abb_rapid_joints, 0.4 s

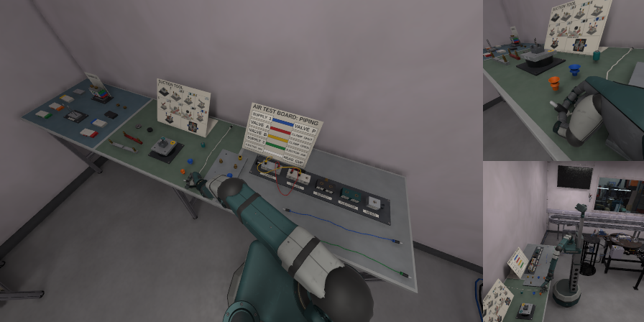R joints -60 93 58 -27 61, 392 654 861, -21 69 -69, 96 28 -2, 0, tips 17 36 105, 19 57 107, 7 45 62. Torso joints 858. Base. Head 18 55. Camera 8 195 1800, 55 18 -82, 31 -95 0
MoveAbsJ [-60.2,92.8,58.2,-26.7,60.8], vmax, fine, tool0;
g_MoveTo 0.2;
Set_thumb [17.4,35.6,104.7];
Set_index [19.1,56.5,107.1];
Set_middle [6.6,45.0,62.4];
Set_torso [858.4];
Set_base [0.0,0.0,0.0];
Set_head [17.9,54.9];

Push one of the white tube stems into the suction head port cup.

MoveAbsJ [-60.3,90.0,61.9,-28.2,61.4], vmax, fine, tool0;
g_MoveTo 0.0;
Set_thumb [20.6,54.0,95.0];
Set_index [22.6,37.6,94.2];
Set_middle [6.6,45.0,61.8];
